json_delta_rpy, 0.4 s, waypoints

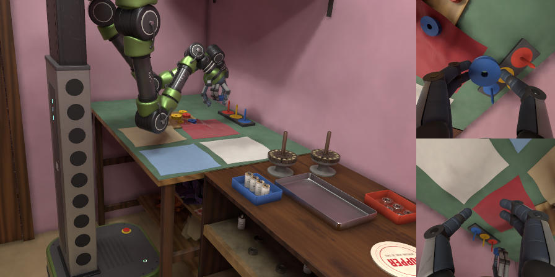R 485 -115 983, 21 2 -98, -77 62 -15, 49, tips 0 -34 145, 12 33 146, -12 33 146. L 658 148 929, 0 0 -100, 87 49 0, 48, tips 0 32 145, 12 -32 147, -12 -33 147. Base. Camera -405 -1582 1445, 47 81 -35, 87 -48 6

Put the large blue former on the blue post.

{"right": {"position": {"x": 0.4, "y": -0.7, "z": -0.3}, "thumb": {"thumb_x": 0.0, "thumb_y": -0.3, "thumb_z": 0.0}, "index": {"index_x": 0.0, "index_y": 0.5, "index_z": 0.3}, "middle": {"middle_x": 0.0, "middle_y": 0.5, "middle_z": 0.3}}, "left": {"position": {"x": 102.3, "y": -100.5, "z": -22.7}, "rotation": {"roll": 0.1, "pitch": 0.1, "yaw": -0.5}, "grip": 0.26, "thumb": {"thumb_x": 0.0, "thumb_y": -13.2, "thumb_z": -2.7}, "index": {"index_x": 0.0, "index_y": 10.3, "index_z": -1.8}, "middle": {"middle_x": 0.0, "middle_y": 10.4, "middle_z": -1.8}}, "base": {"forward": 0.1, "left": 0.0, "turn_left": 0.0}}
